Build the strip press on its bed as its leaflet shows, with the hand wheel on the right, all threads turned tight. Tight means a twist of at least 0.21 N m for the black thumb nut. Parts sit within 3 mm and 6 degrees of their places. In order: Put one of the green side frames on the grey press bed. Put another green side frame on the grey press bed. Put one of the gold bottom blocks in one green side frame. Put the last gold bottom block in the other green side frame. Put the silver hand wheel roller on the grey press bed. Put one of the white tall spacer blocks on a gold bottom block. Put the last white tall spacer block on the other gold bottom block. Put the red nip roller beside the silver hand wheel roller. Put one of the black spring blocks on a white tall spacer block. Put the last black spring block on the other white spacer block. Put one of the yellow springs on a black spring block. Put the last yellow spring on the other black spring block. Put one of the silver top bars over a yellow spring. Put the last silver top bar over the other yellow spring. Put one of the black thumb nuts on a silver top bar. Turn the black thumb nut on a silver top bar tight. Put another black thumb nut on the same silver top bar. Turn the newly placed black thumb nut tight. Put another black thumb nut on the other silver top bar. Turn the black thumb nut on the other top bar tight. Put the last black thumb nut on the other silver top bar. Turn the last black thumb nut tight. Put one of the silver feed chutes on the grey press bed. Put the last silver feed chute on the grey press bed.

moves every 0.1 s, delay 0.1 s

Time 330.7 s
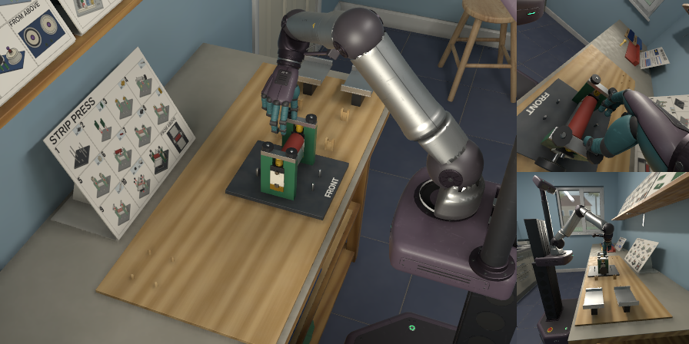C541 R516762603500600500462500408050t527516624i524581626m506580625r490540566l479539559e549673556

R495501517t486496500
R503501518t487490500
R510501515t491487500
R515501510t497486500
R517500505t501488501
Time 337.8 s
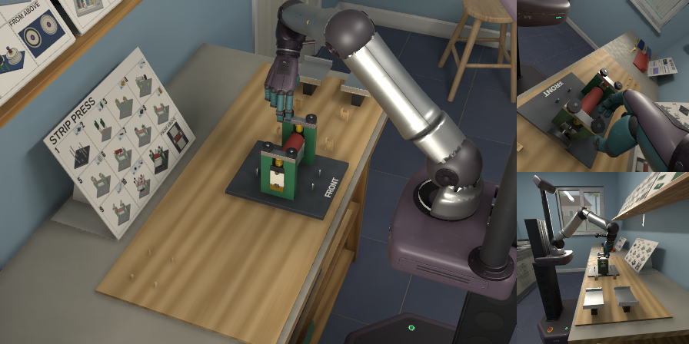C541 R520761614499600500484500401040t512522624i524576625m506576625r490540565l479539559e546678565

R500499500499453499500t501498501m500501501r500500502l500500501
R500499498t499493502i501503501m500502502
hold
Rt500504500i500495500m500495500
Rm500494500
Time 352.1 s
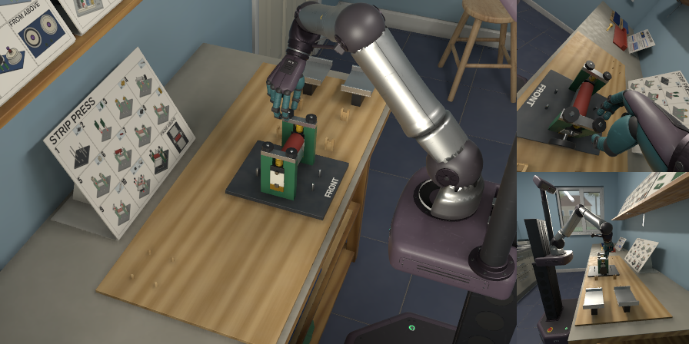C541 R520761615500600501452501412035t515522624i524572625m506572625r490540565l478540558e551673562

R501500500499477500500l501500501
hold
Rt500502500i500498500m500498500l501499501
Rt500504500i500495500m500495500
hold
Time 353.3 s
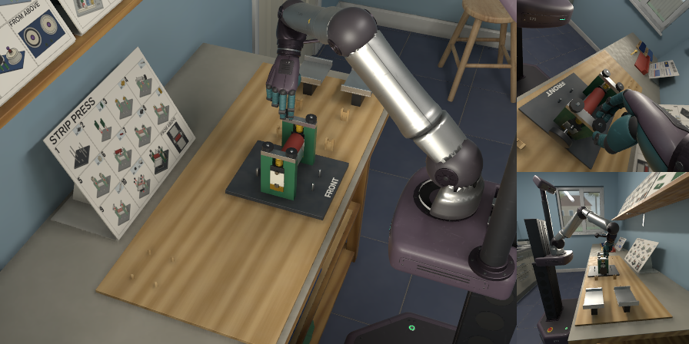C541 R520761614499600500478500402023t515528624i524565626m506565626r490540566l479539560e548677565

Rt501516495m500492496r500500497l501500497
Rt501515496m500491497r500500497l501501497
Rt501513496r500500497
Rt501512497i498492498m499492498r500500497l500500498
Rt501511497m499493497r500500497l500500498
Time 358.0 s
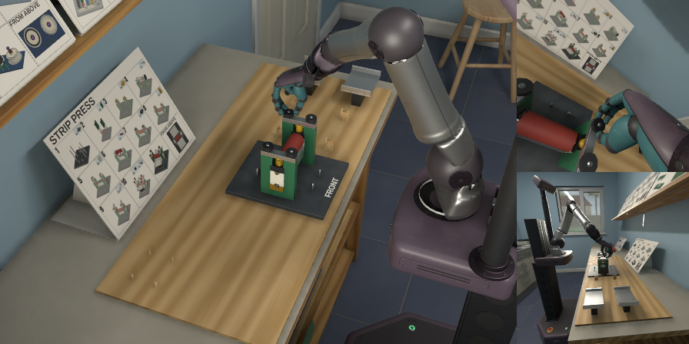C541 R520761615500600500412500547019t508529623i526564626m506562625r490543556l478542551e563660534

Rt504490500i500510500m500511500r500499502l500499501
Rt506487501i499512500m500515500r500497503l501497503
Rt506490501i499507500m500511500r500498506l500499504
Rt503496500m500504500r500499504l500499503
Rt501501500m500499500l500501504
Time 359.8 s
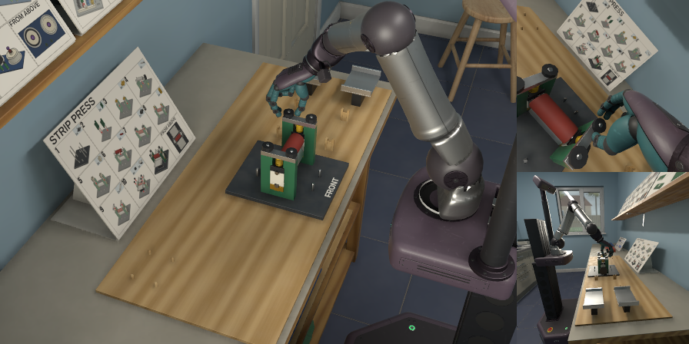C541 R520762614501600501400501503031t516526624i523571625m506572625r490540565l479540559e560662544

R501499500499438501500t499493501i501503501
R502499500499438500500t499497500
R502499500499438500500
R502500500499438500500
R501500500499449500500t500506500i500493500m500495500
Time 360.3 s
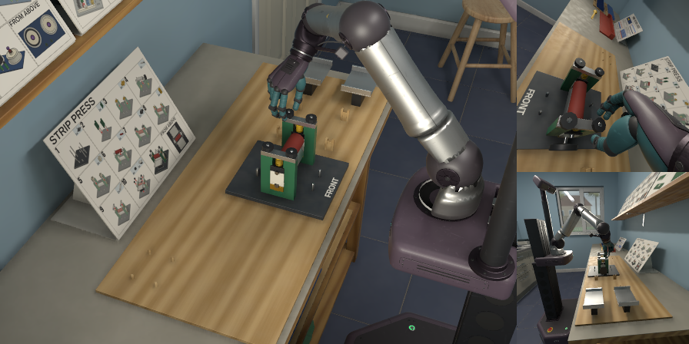C541 R520761615500600501437501422036t515521624i524572626m506572625r490540566l478539560e552672561

R501500500499469500500
Ri500493499m500495500
Rt500505500i500496499m500495500
Rt500500499m500499500
Rt501506499i499495499m500497499r500500499l500500499
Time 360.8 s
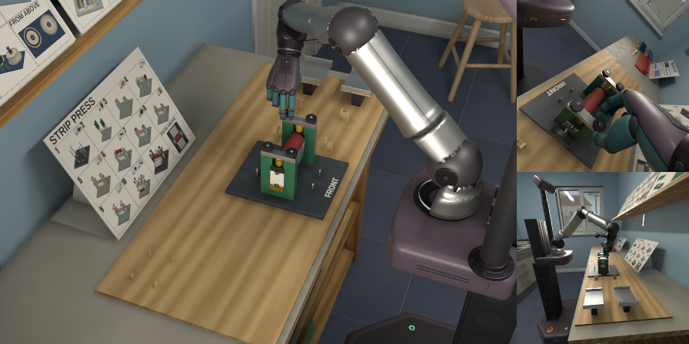C541 R520761615499600500479500402023t515527625i524565625m506566626r490540566l478539560e549677566

Rt501512496i499492498m500495497r500500497l500500497
Rt501515496i499492498m500494497l501500497
Ri499491498m500493498r500500497
Rt501512497m500494498r500500497l501501498
Rl501500498
Rt500511497i498492498m500495498r500500497l500500498
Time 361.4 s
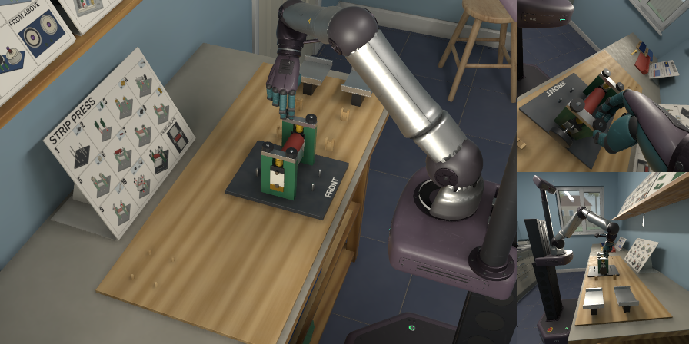C541 R520761615500600500478500402020t516529624i524563626m506565625r490540562l479540556e548677566

Rt500510498i498493498m500496499r500500497l500500498
Rt500509498i499494498l500500498
R501499500501508500500t500514496i499491497m499494498r500501498l500501498
R501499500501524500500t501520493i498488496m499491496
R501499500500539500500t501521493m499490496r500501499l500501499
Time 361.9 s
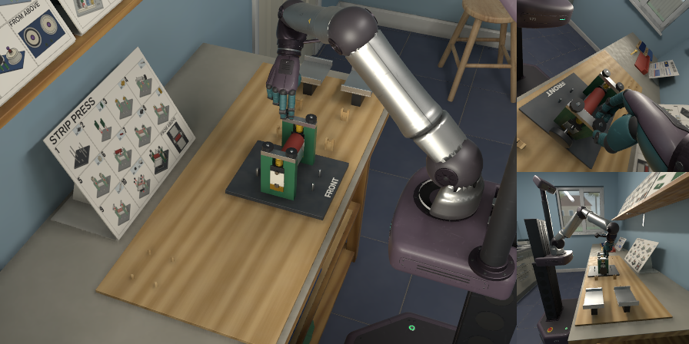C541 R520761615500600500474500404020t515529624i524563625m506565625r490541558l479540553e549676565

R500499500500547500500t503523491i497487495m500489495r500501499l500501499
R500499500500548500500t506526490i497486495m499486494
R499499501501545500500t509528489i497485495m499484493r499501499l500501499
R499498501501539501500t512528489r499501499
R499498502501534501500t515527489m500484493
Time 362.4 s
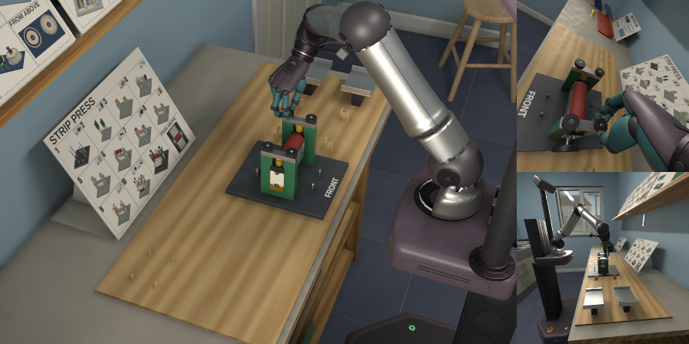C541 R521762614501600500425501434016t507532622i525560625m506565625r490542557l478542552e553670559

R498498503501525501500t518527489i496488495r500501499
R498498503501516501500
R498498504t521528489m499483493
Rt522528488
R498498504501502500500t523529488
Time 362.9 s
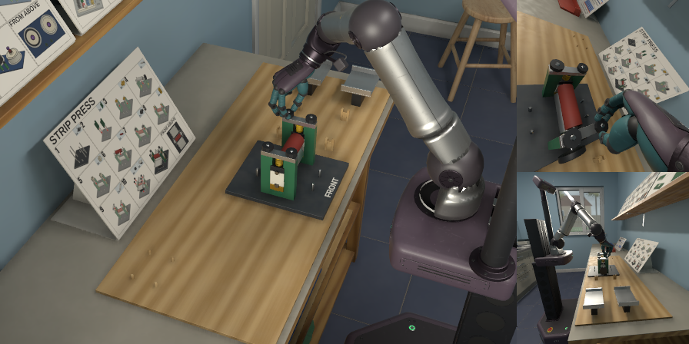C541 R521762613500600500408500462014t504532622i525557624m507566625r490543556l478542551e556666553

hold
Rt525529488m498482492
R498499504501507500500
R498499504501516500500t524529487i496488495
R498499504501524500500
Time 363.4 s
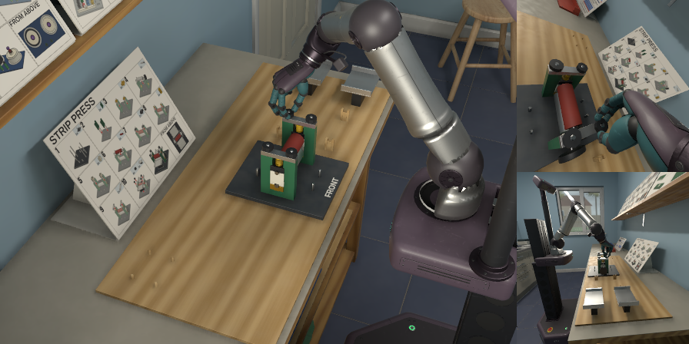C541 R521762614501600500407501463016t507532623i525558625m506566625r490543556l478542551e557666553

R499499504501527501500i495487494
R499498504501526501500
R499498506501525501500t502530488i496488496m500481493
R501497508501520500500t492513495m500484494
R505499505t492509497i499488496
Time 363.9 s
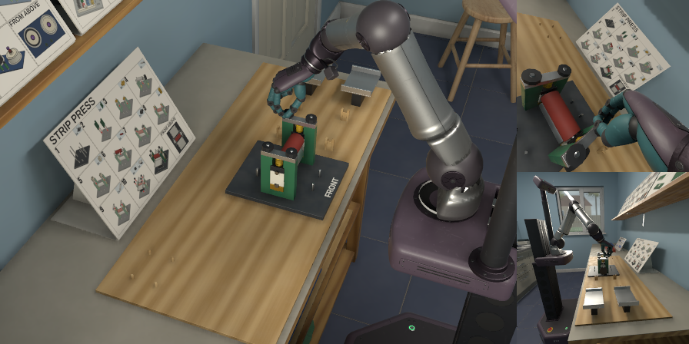C541 R519762613500600500400500495000t528551616i522555623m506560624r490543556l478542551e560663546

Rt492511495i498487495m499486494
Rt492512495i498486495m500485494
Rm500484493
R506500506t492513494i498484494
Rt493508496i498487495m498487494r500500501
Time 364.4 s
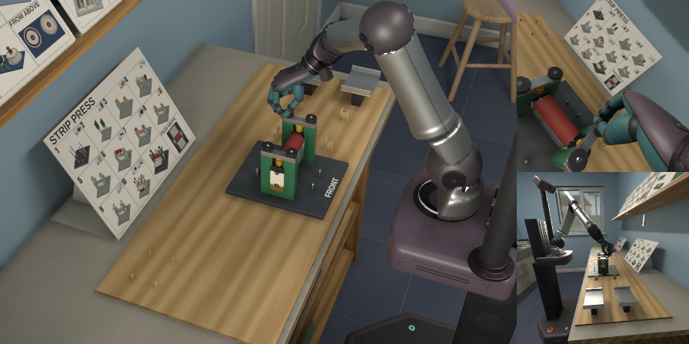C541 R519761613500600500400500505000t528550618i523556625m508560625r490543556l478542551e561662544

Rt490493502i500500498m498497497r500499504l501498503
Rt490474506i501513500m500510500r500498508l501498506
Rt489469507i501518501m500514500r500499506l501498507
Rt489466507i501516501m500515501
Rt484465505i500509500m499508500r500500502l500499503
Rt485470502r500500502
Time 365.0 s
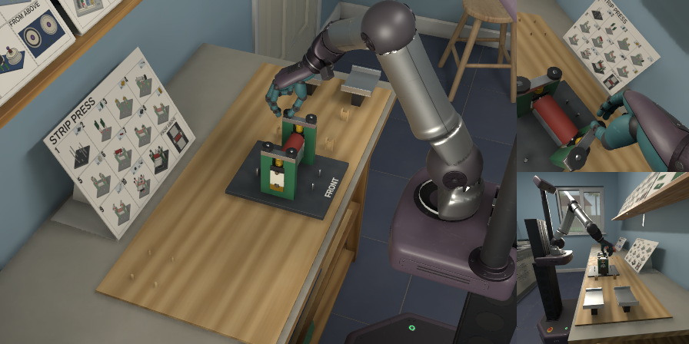C541 R519760614500600500400500506023t526535622i524572626m508573625r490541563l479540558e561662544

R501500500500500500500t494493500m499500500
Rt501505500r500499501
Rt503509500r500499501
hold
Rt501503500
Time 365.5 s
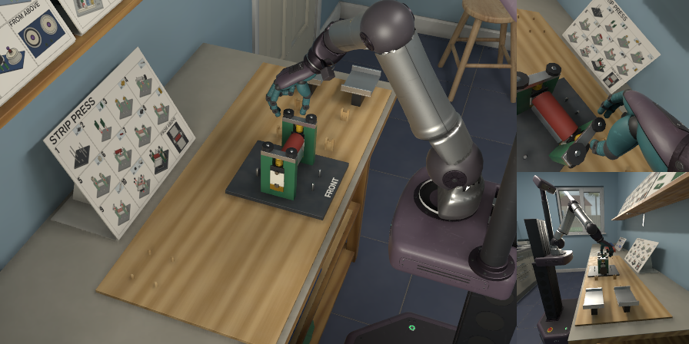C541 R520761615500600500400500506046t514515624i524575625m506576625r490540565l479539559e561662544

hold
hold
R501489500
R501480501500501501500t500494500i500507500m500506500
R504476509501506507500t500482500i500519500m500518500
R508482518502512513500t501476500i500525500m500529500e513494502
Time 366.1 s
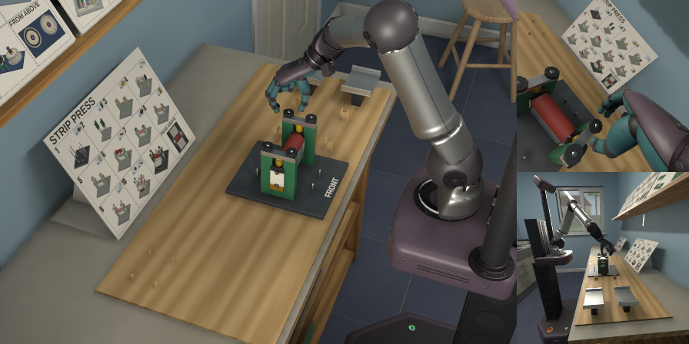C541 R520757615500600500400500507049t515515624i524579626m506579625r490540566l479539559e562661543

R511493527503518519500t501480500i500520500
R512502531504520522500t500485498
R512508532506522522500i500505499
R513509534507523521500m500501500
R513510536508525518500
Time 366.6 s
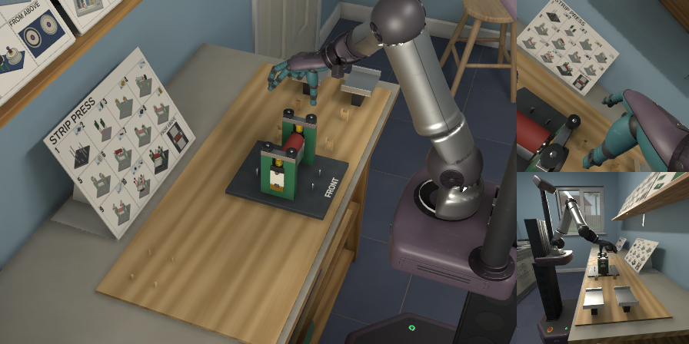C541 R523756628470595512412468534096t515488623i524605625m506606625r490540566l479539559e565660549

R513511539508527515500
R513512541508529511500e474517510
R513512544506531507500e470520506
R512511545504531504500
R511511547502532502500
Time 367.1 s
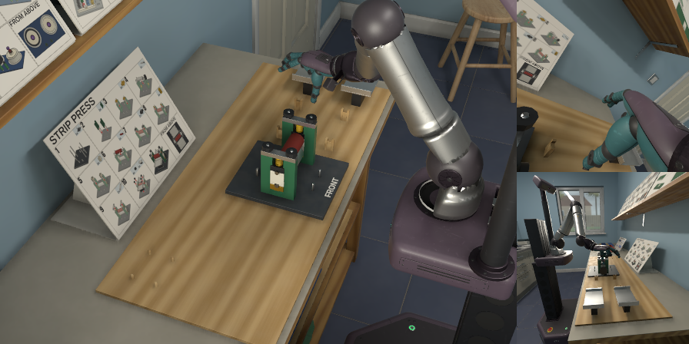C541 R528761647466587535439451562096t515487623i524606624m506606625r490540566l479539559e555667554

R510511547501532500500
R510511547500532499500
R509510547498532499500
R508510547496531498500
R507510546492530498500
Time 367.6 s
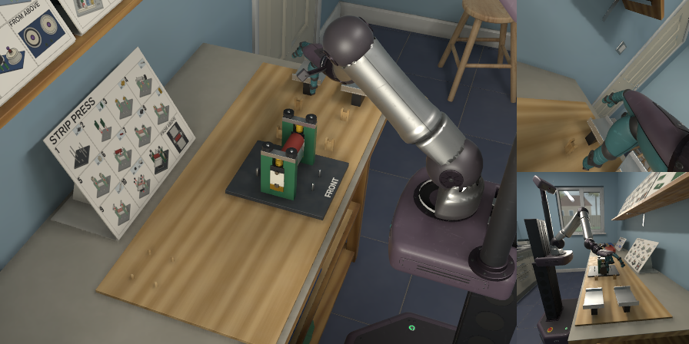C541 R534766668486588545474453584096t515487623i524606624m506606625r490540566l479539559e543678555

R508509545488529497500
R508508544484528498500
R508507543482526499500
R508506541481525501500
R509506540480524503500
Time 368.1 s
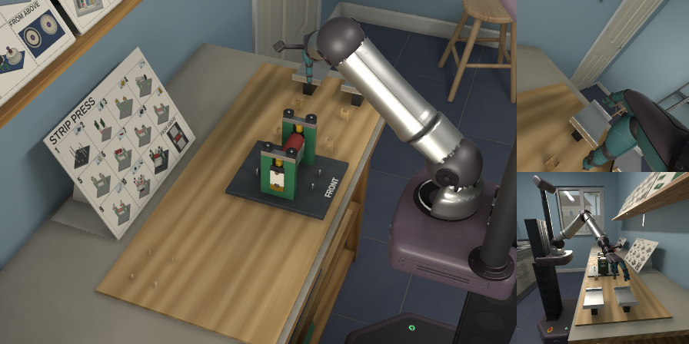C541 R538771687503597525510475596096t515487623i524606624m506606625r490540566l479539559e545684571

R509507537480523504500
R509510534482520505500
R507515523487514504500
R505518513492508503500
R502513504
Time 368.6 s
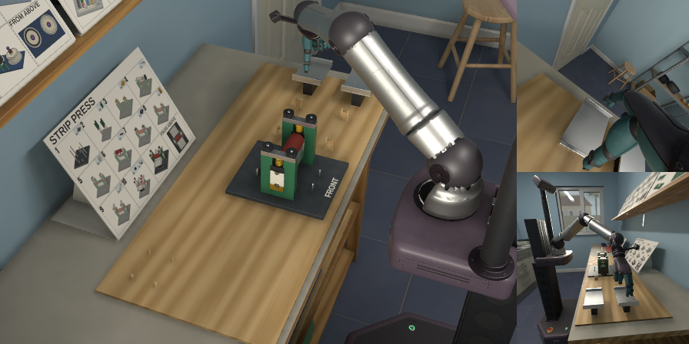C541 R541777699501600500536499593096t515487623i524606624m506606625r490540566l479539559e552694590

R501506501
R500501500500501500500
hold
R501499499
hold
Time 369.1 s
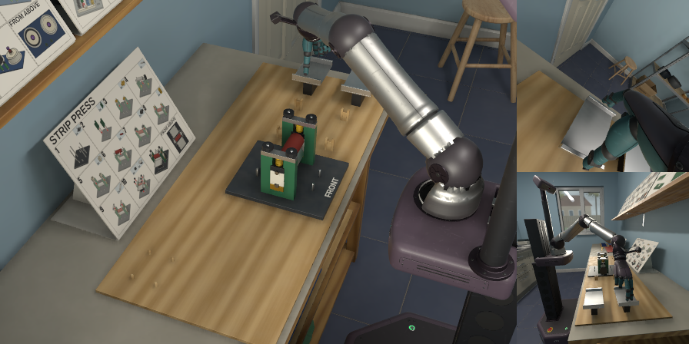C541 R541779699501600499538501592096t515487623i524606624m506606625r490540566l479539559e552696592

Rt500499500i500502499m500501500
Rt500493497i499509496m500505497r500500503l500500502
R500499499t498486492i498517490m499514492r498512532l500501518
Rt501481488i498523484m498516489r496548549l496524542
Rt501484487i498513489m498515488r495583534l490565537
Rt503490491i499508492m499509492r499574509l490580508
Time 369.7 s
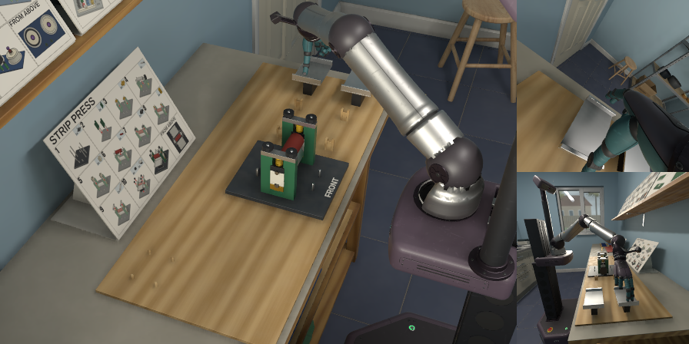C541 R541779699501600499538500593096t515471613i522626612m505621616r487566610l477548593e552695592

Rt500495495m499508494r501545490l493558486
Rt499498498r502517491l500523485
Rt499501500i500498501m500501500r501505498l502507493
R501503498t499505504i500494504m500495504r500497503l503499501
R501508498501499500500i500495504r500496504
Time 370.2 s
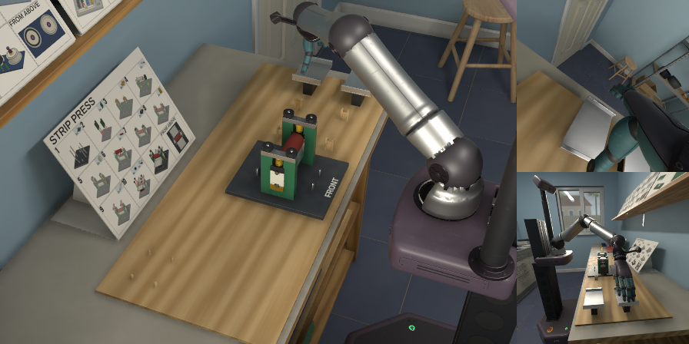C541 R541779699501600499538500593096t515464607i521629607m504630609r487629605l469621589e552695592

R500514498t500503504i500496504m500494505r500495504
R500517498t500503503i500497503m500496503r500496503
R501518498t500503503i500497503
R501516499t500501501i500499500m500499500
R501511499t500503501i500497501m500498501
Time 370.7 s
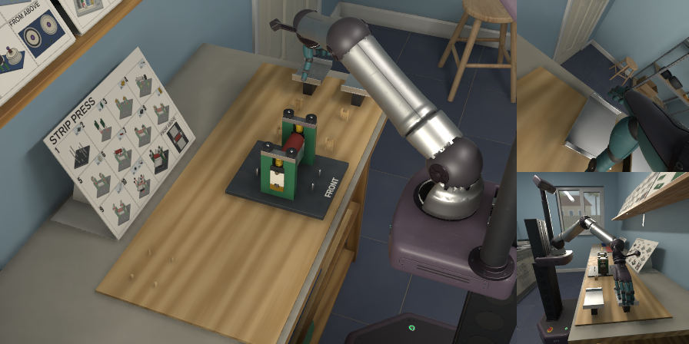C541 R541784699501600500537500593096t515470613i521622613m504622615r487623611l471619591e550698592

R500505499500500501500t500501500i500499500m500500501
R501502499t500502501i500499501
R501500499t500506503i500497502m500499500r500498502l501497503
Rt500502502i500498503m500494504r500496503l501495505
Rt500503502i500498503r500496503
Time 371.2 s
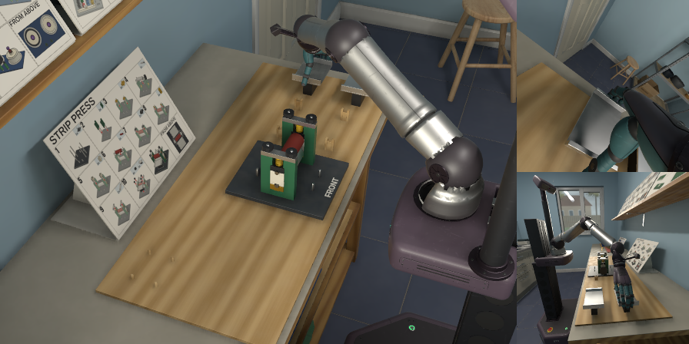C541 R541788699500600500537500593096t515475615i521619615m504621616r487621612l472617592e550699593

Rt500502502i500497503r500495503l500495504
Ri500493504m500495503r500496503l500495504
Rt500502501i500497501m500495503r500496503l500495503
Rt500503501m500495503r500496503l500495503
Rt500503502r500495503l500496503
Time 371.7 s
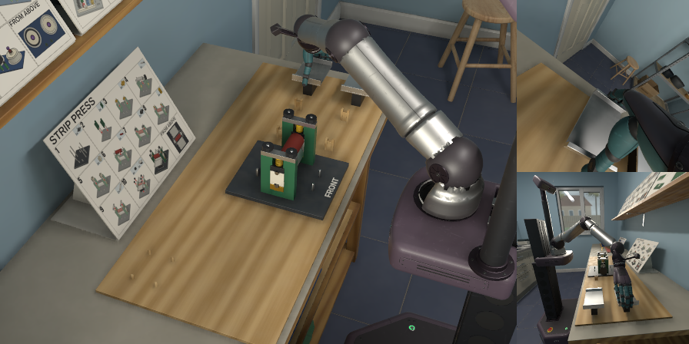C541 R541787699500600500537500593096t515478618i521616618m504613622r488614617l472608599e550699593

Rt500503502m500500499r500495503l500496503
Rt500503502i500501500m500500499r500499500l500496503
Rt500506503
Rt500506502i500498501m500497502r500498501l500501499
Rt500511503i500494502m500494502r500498501
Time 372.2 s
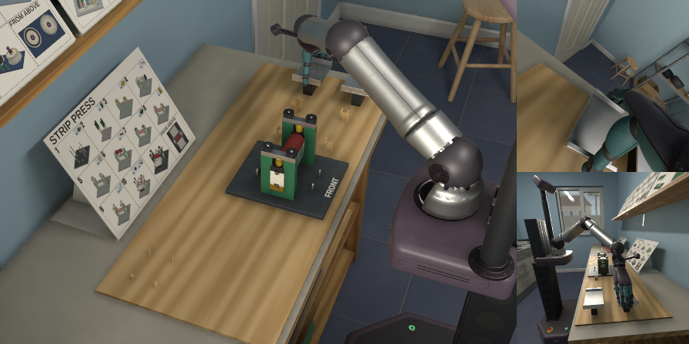C541 R541787699500600500537500593096t515481620i521617618m504613621r487613618l472605602e550699593

Rt501517504i500491503m500492502r500496501
Rr500494502
Rt500514503m500492501
Rt499514503i500495502r500495502
hold
Rm500492502l499502499
hold
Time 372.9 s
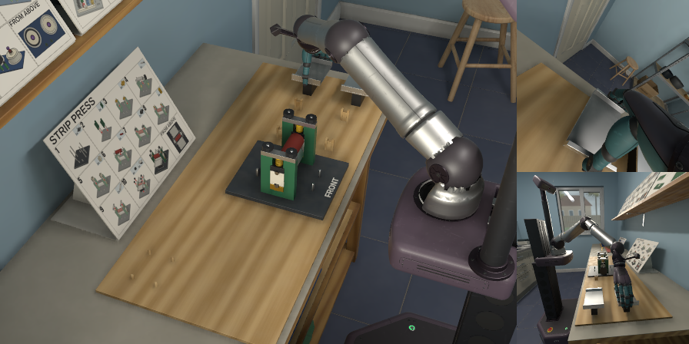C541 R541787699500600500537500593096t516486621i521614618m504612622r487612619l472605602e550699593

hold
R501494499
R501485499t498512503r501494502l500499500
R501473492
R501462480
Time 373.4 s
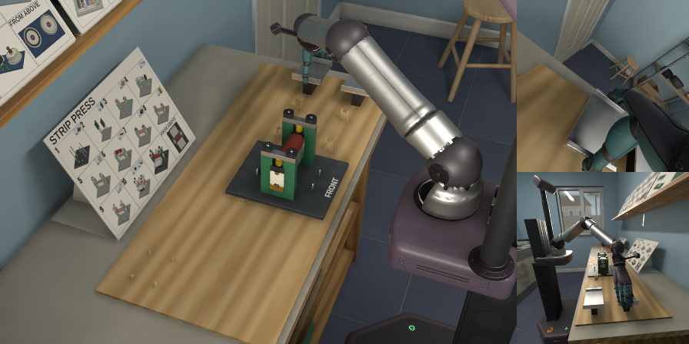C541 R541786699500600500537500593096t516485621i521614618m504612622r487612619l472605601e550698593

R501460464
R502461450
R503465442t497514503m501493501l500501500
R503466438
R503468437e510459447
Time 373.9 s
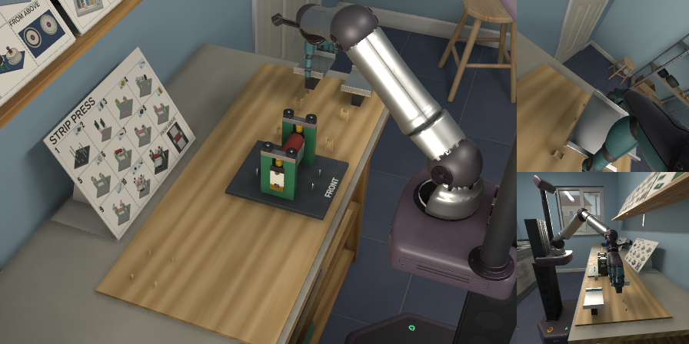C541 R541770681500600500537500593096t515485621i521614619m504612623r487612619l472606601e551683578

R503468437e515462447
R503468437
R503468438
R503468438
R503468438
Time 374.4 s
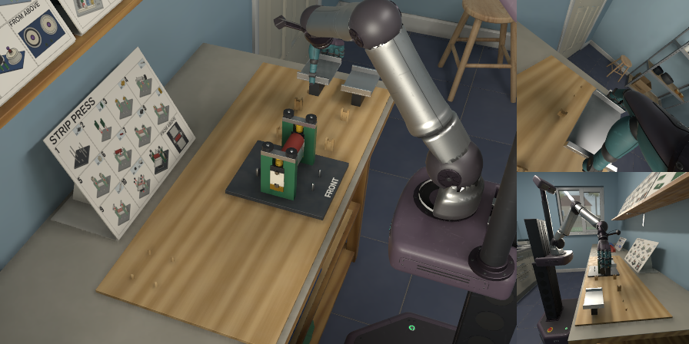C541 R542756652499600500537500593096t515485621i521614619m504612622r488612619l472606601e560664550

R503468438
R503468438t497512503m500492502r501494502
R503468438
R503468438
R504468438499499499500
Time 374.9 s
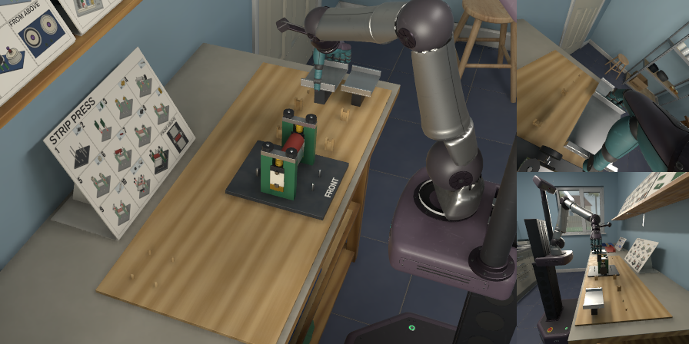C541 R543744628499600500537500593096t514484621i521613619m504611623r488612619l472606601e576655534

R504468438
R504470438
R503472438
R503480441500500500500
R503492446t500513503i500497501m501493501r500494502
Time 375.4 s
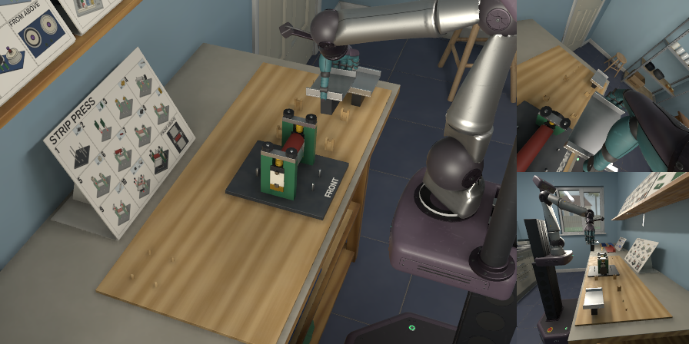C541 R544731598500600500536500593096t514484621i521613619m504611623r488611619l472606601e615651542

R503508456
R502521469
R501530480
R500535489
R501537495
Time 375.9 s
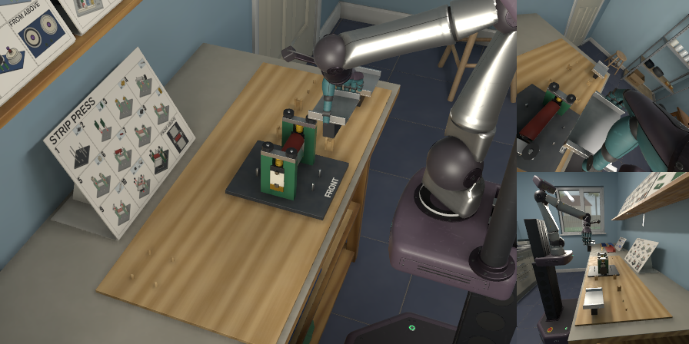C541 R544740584500600500536500593096t515485621i521614619m504612623r488611619l472606601e616651543

R501538498
R501538500
R501538500
R501538500
R501538500
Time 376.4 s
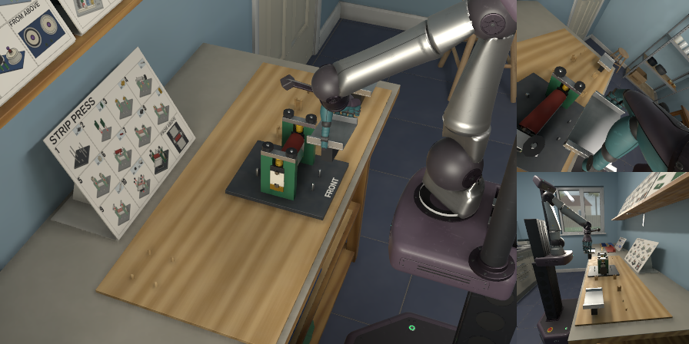C541 R544755584500600500536500593096t515485621i521614619m504612623r488611619l472606601e606650537

R501537500
R501537501t497512503i500496502r500493502
R501535500
R501530501
R501521500
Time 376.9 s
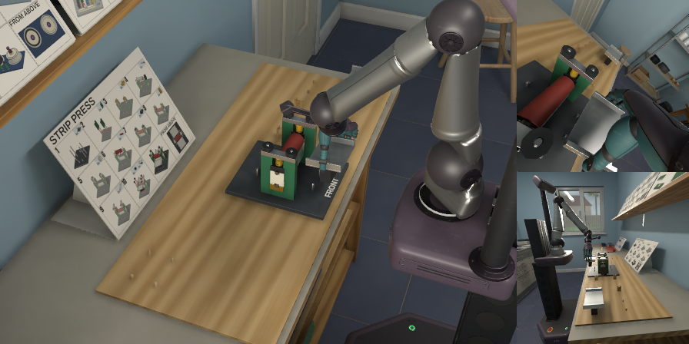C541 R544773584500600500536500593096t515484621i521613619m504611623r488611619l472606601e584653527

hold
R501503500
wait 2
R500499501
R496498503501500501500
R491498505503499502500
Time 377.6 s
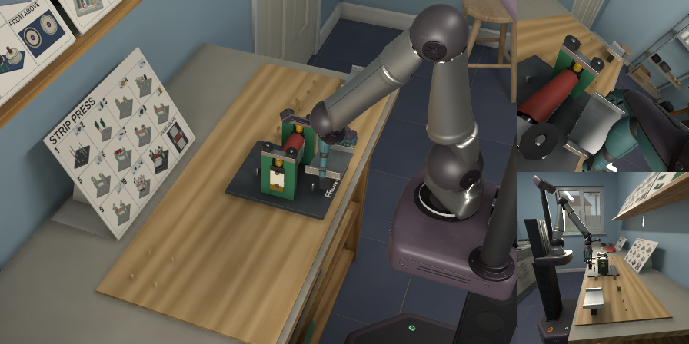C541 R544776584500600500536500593096t515484621i521613619m504611623r488611619l472606601e580654525

R487498507504499503500e488506490
R485499508505499503500e485506489
R487500507504499503500
R490500506503499502500
R495500504502499502500
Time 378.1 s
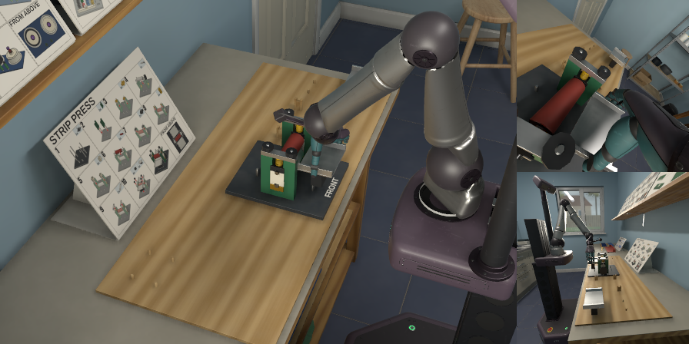C541 R539776587497600505535496594096t515484621i521613619m504611623r488611619l472606601e575656522

hold
Rt499512503i500497501r499493502
hold
hold
hold
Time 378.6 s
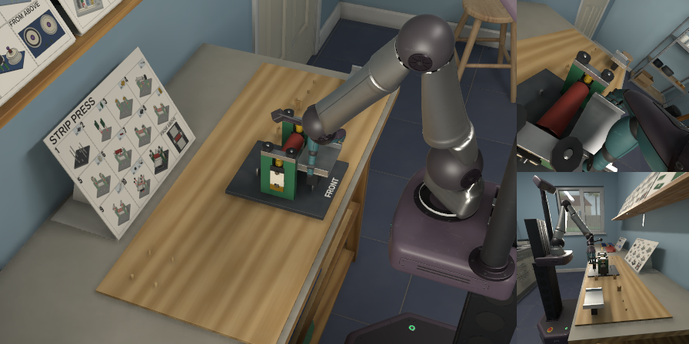C541 R537776588495600507534495594096t515484621i521613619m504611623r487611619l472606601e574657521

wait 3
R501501501
R501504500
R501506500
R502506500
Rt497511502r500493502
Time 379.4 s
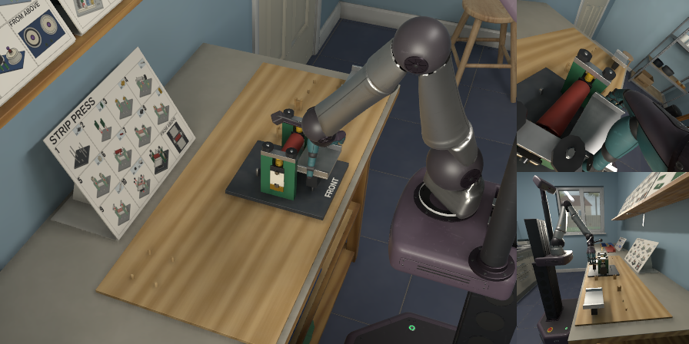C541 R537778588495600507534495594096t515484621i521613619m504611623r487611619l472606601e571658520

hold
R501499500
hold
hold
R500504500499500499500
R500510500
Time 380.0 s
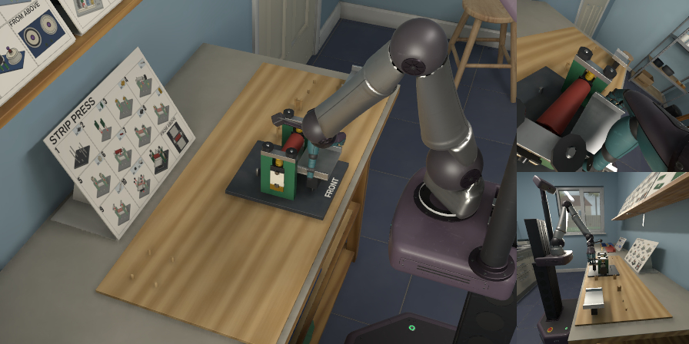C541 R537779588495600507534495594096t515485621i521614619m504611623r487611619l472606601e571658520

R500512500
R501510500
hold
R502502500
hold
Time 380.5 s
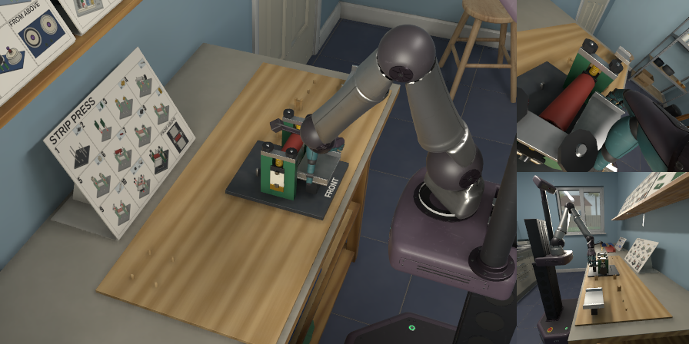C541 R537783587496600506534495594096t515485621i521614619m504612623r487611619l472606601e566661519

hold
Rt498508502i500498501m501494501r501494502
Rt499503501i500499501m500498501r500498501
Rt500499499i500501499m500501499r500501499l500501499
R501500501t500497498i500503498m500503498r500503498l500503498
Rt499495497i500505496m500505496r500503497l500505496
Rt500489494i500508494m500509493r500509494l500511490
R501500500t500491495i500504497m500507495l500509492
